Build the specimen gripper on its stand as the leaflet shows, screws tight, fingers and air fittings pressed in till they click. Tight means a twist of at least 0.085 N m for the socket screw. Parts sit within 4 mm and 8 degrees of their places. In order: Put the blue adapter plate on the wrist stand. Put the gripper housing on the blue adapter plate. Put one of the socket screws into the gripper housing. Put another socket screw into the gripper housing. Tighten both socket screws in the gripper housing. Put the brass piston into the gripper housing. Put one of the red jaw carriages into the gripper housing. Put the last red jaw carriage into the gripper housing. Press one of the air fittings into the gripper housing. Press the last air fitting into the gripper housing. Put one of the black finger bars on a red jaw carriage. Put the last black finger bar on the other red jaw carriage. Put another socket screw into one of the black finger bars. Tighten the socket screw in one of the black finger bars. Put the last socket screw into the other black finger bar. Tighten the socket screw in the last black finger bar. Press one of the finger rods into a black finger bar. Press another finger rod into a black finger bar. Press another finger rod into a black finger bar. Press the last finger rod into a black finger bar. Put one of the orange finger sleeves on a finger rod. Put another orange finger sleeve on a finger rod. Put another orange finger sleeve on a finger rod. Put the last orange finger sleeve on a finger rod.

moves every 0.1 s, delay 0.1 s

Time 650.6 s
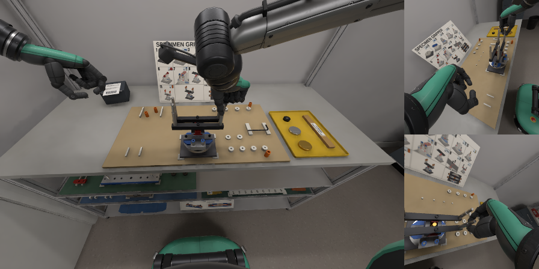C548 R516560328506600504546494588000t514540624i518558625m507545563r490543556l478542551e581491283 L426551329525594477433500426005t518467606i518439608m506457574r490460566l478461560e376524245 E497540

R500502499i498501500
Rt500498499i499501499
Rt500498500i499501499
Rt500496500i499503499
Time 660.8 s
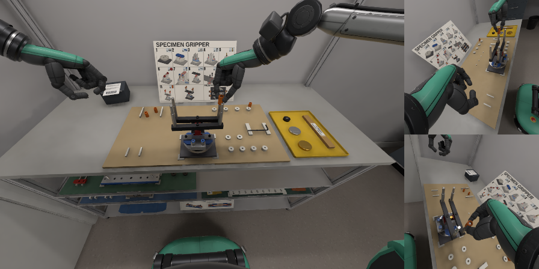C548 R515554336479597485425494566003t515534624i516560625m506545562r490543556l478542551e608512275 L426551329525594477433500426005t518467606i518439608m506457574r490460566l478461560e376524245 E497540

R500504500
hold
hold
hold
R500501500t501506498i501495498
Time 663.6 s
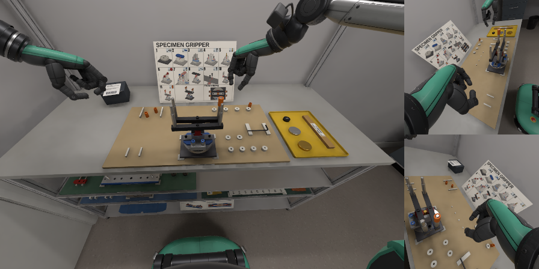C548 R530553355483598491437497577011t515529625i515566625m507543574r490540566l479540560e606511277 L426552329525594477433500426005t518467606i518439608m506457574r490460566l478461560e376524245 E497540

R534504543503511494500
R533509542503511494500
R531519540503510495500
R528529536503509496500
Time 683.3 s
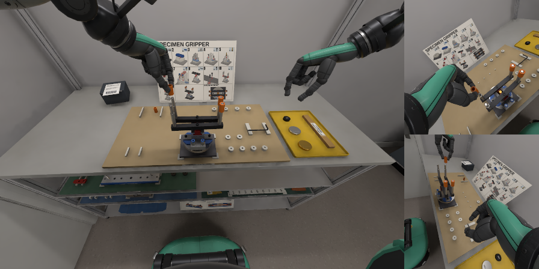C548 R566550335476594475425499567011t515529624i515565626m507544574r490540566l479540559e623521255 L478547337526596493479499402004t515467624i516441625m507455563r490458556l478458551e391504264 E497540

hold
hold
hold
L500502500
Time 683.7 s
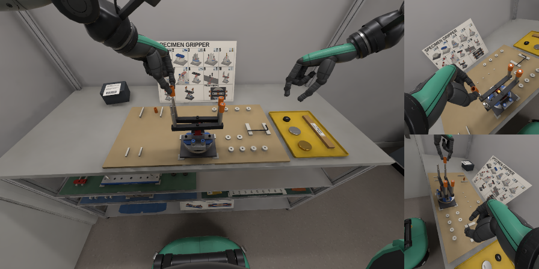C548 R566550335476594475425499566011t515529624i515565626m507544574r490540566l479540559e623522255 L478547336526596493479499402004t515467624i516441625m507455563r490457556l478458551e392504264 E497540

L500504500
L500505499
L500505499
L500506500
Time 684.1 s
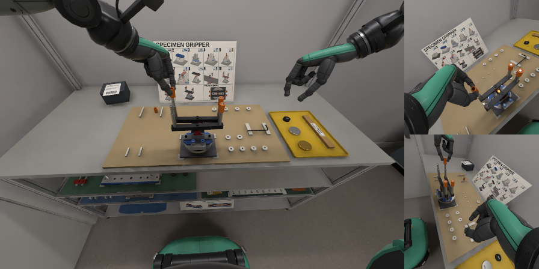C548 R566550335476594475425499566011t515529624i515565626m507544574r490540566l479540559e623522255 L478548336526596493479499402004t516467624i516441625m507455563r490457556l478458551e392505264 E497540

L500506500
L500506500
L500505500
L500505500
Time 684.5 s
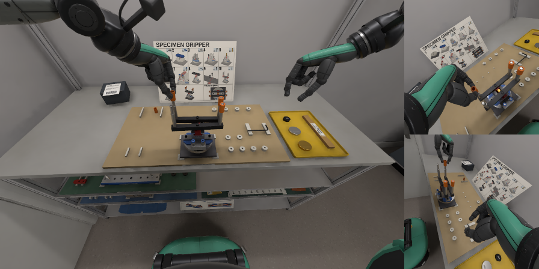C548 R566550335476594475425499566011t515529624i515565626m507544574r490540566l479540559e623522255 L478551336526596493479499402004t516467624i516441625m507455563r490457556l478458551e391506265 E497540

L500505499
L500505499
L500505500
L500506500
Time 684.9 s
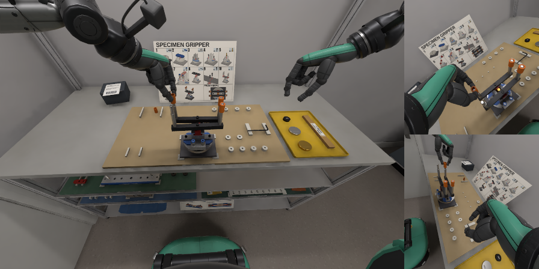C548 R566550335476594475425499566011t515529624i515565626m507544574r490540566l479540559e623522255 L478553336526596493479499402004t516467624i516441625m507455563r490457556l478458551e391506265 E497540

L500506500
L500505500
L500503500
hold
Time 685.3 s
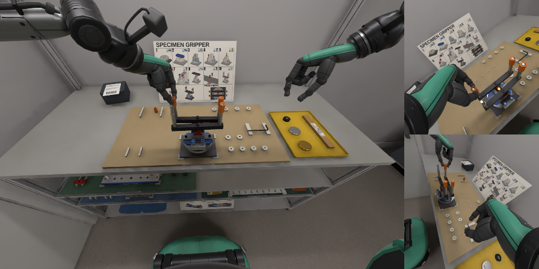C548 R566550335476594475425499566011t515529624i515565626m507544574r490540566l479540559e623522255 L478556336526596493479499402004t516467624i516441625m507455563r490457556l478458551e391507265 E497540

hold
Lt501495499i501506499
Lt500499500i500501500
Lt500501500i500499500
Lt500501500i500498500
Lt501502500i500498500
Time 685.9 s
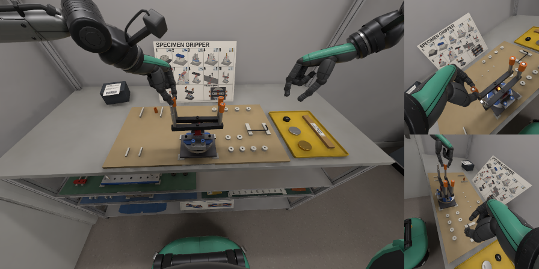C548 R566550335476594475425499566011t515529624i515565626m507544574r490540566l479540559e623522255 L478556336526596493479499402006t515468624i516440626m507455563r490457556l478458551e391507265 E497540

Lt500502500i499497500
Lt500503500
Lt500501500i500497500m500501505r500500503l501502502
Lt500501500m500501504r500501503l500501503
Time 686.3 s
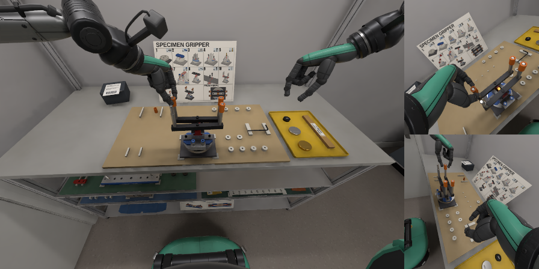C548 R566550335476594475425499566011t515529624i515565626m507544574r490540566l479540559e623522255 L478556336526596493479499402010t515471624i515437626m507455563r490457556l478458551e391507265 E497540

Lm500501507r500502507l501502506
Lr500501503l500500504
Lm500499504r500500502l500500502
Lm500500502r500500502l500500502
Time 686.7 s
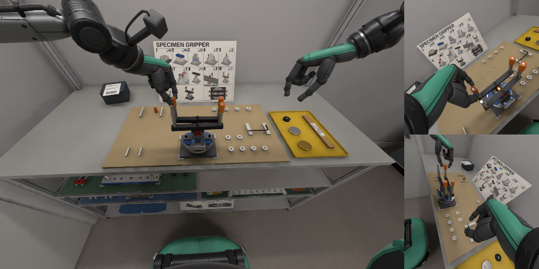C548 R566550335476594475425499566011t515529624i515565626m507544574r490540566l479540559e623522255 L478556336526596493479499402011t515471624i516435626m507457570r490459562l478460556e391507265 E497540

Lm499500502
Lm499500502r500500502
L500495499t500501500i500499499m500500502r500500502l501500501
L500485499m500500502
L496477505i499499500
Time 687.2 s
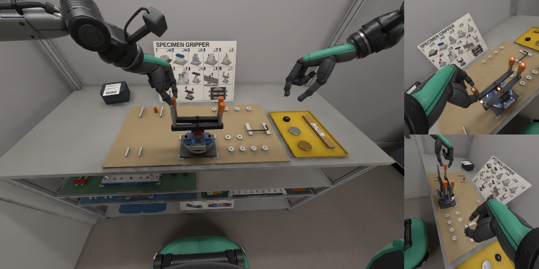C548 R566550335476594475425499566011t515529624i515565626m507544574r490540566l479540559e623522255 L478555336526596493479499402011t515472624i516435625m506456573r490459565l479460559e391507265 E497540

L489474516500500502500r500501501l500501501e504492500
L481479528501500504500e507493504
L474489538501500506500e509496508
L469497543502500507500
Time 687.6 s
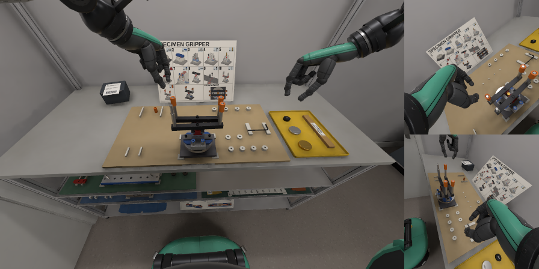C548 R566550335476594475425499567011t515529624i515565626m507544574r490540566l479540559e623521255 L472545345523597494479499402012t515472624i515434626m506456574r490460566l479461560e393504266 E497540

L467500545502500507500
L468503545502500507500
L469509544502500507500
L473520539503500506500e512508515
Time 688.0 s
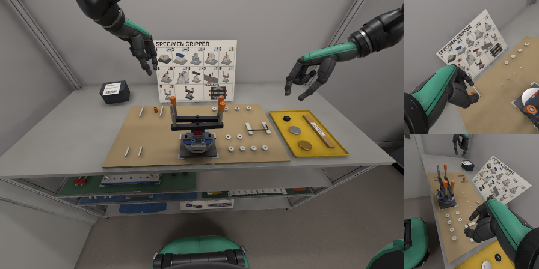C548 R566550335477594475425499567011t515529624i515565626m507544574r490540566l479540559e623521255 L457546364513599495478498402012t515472624i515434626m506456574r490460566l479461560e398506272 E497540

L479535531503500505500e508512512
L483546523502499504500e505518512
L487552518501499503500e504520511
L488552516502500502500e504520510
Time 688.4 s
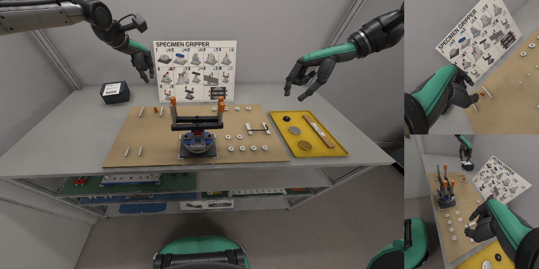C548 R566550335476594475425499567011t515529624i515565626m507544574r490540566l479540559e623522255 L448562377506600497479499402012t515472624i515434626m506456574r490460566l479461560e402512278 E497540

L489554516502500502500e506522511
L490553515501500502500
L490553514501500503500
L492545513
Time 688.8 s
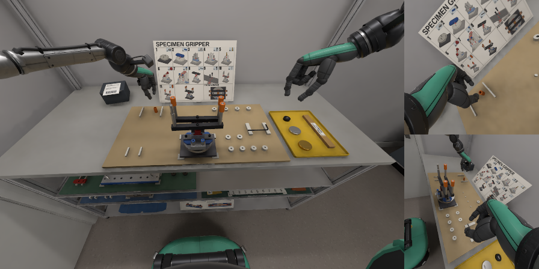C548 R566550335476594475425499567011t515529624i515565626m507544574r490540566l479540559e623521255 L443585384502600498479499402012t515472624i515434626m506456574r490460566l479461560e405521283 E497540

L494535508501500501500
L497522504501500501500
L499510501
hold
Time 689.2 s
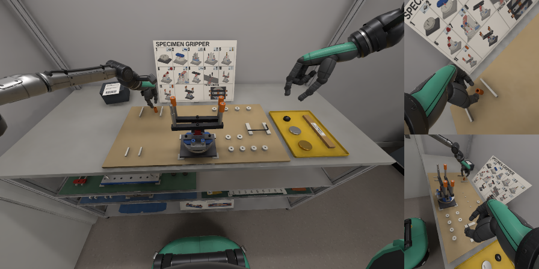C548 R566550334476594475425499567011t515529624i515565626m507544574r490540566l479540559e623521255 L441598387500600499479499402012t515472624i515434626m506456574r490460566l479461560e408529286 E497540

hold
hold
L501506500
L501512500e503502501
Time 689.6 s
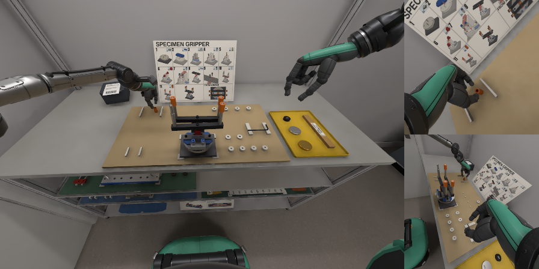C548 R566550335476594475425499566011t515529624i515565626m507544574r490540566l479540559e623521255 L441598387500600499479499402012t515472624i515434626m506456574r490460566l479461560e408530286 E497540

L501514499
L500510500501500500500
L500507499
hold
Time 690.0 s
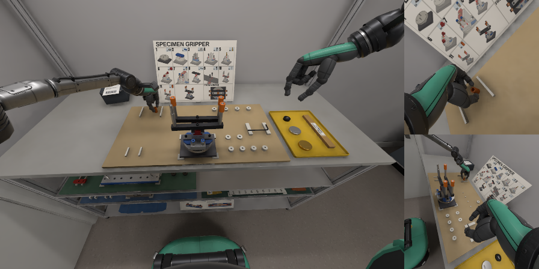C548 R566550335476594475425499566011t515529624i515565626m507544574r490540566l479540559e623521255 L441604387500600500479500402012t515472624i515434626m506456574r490460566l479461560e409531287 E497540

hold
Lt499497500i500504500
Lt500495500i501506500
Li501506500
Lt500496500i501506500
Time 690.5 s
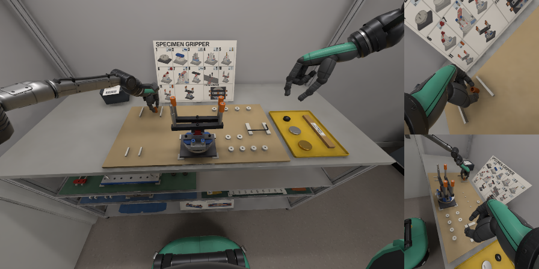C548 R566550335476594475425499566011t515529624i515565626m507544574r490540566l479540559e623521255 L441604387500600500479500402008t515470624i515437626m506456574r490460566l479461560e409531287 E497540

Lt500496500i501506500
Lt500499499i500503499
Lt501495498i501506497m500500499r500500499l500499499
Lt501490497i501510496m500500497r500500497l501500497
